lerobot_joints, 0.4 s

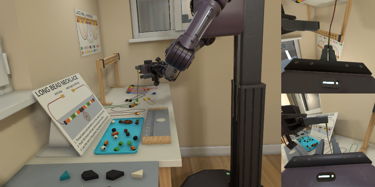R joints -28 49 -14 101 -6 35 -151, 430 -203 186, 71 71 -4, 71 -71 -1, 25. L joints 36 19 -98 94 44 -13 37, 456 -169 251, 71 -70 -1, 70 71 0, 3. Torso joints 836. Base. Camera 305 1141 417, 11 -96 -24, -99 -9 -8
{"right_j1.pos": -27.8, "right_j2.pos": 48.8, "right_j3.pos": -13.9, "right_j4.pos": 101.2, "right_j5.pos": -5.6, "right_j6.pos": 35.5, "right_j7.pos": -150.7, "right_grip.pos": 22, "left_j1.pos": 36.5, "left_j2.pos": 19.2, "left_j3.pos": -98.5, "left_j4.pos": 94.0, "left_j5.pos": 44.1, "left_j6.pos": -12.9, "left_j7.pos": 37.0, "left_grip.pos": 3, "t1.pos": 835.6, "forward.pos": 0.0, "left.pos": 0.0, "turn_left.pos": 0.0}

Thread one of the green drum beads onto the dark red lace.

{"right_j1.pos": -21.7, "right_j2.pos": 45.9, "right_j3.pos": -17.2, "right_j4.pos": 101.0, "right_j5.pos": -6.4, "right_j6.pos": 32.8, "right_j7.pos": -151.5, "right_grip.pos": 22, "left_j1.pos": 36.5, "left_j2.pos": 19.1, "left_j3.pos": -98.5, "left_j4.pos": 94.0, "left_j5.pos": 44.1, "left_j6.pos": -12.9, "left_j7.pos": 37.0, "left_grip.pos": 0, "t1.pos": 835.6, "forward.pos": -0.1, "left.pos": 0.2, "turn_left.pos": 0.0}
